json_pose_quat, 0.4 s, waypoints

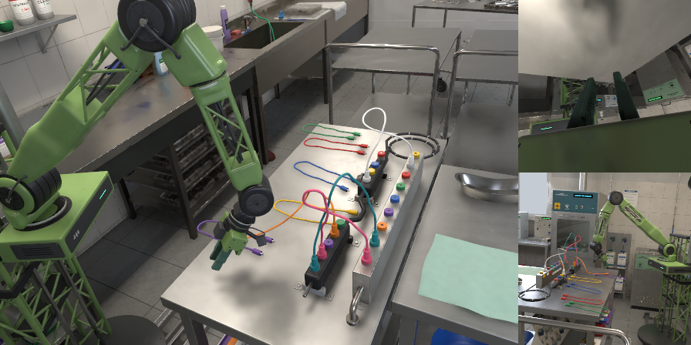R 599 -154 52, -56 -17 -81, 28 -96 0, 28. Base. Camera 858 -935 829, -11 84 -53, 99 5 -12
{"arm": {"position": [0.599, -0.154, 0.052], "rotation": [0.044, 0.943, 0.136, -0.302], "gripper": 0.028}, "base": [0.000, 0.000, 0.000]}

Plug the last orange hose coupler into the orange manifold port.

{"base": [0.048, 0.095, -0.001]}
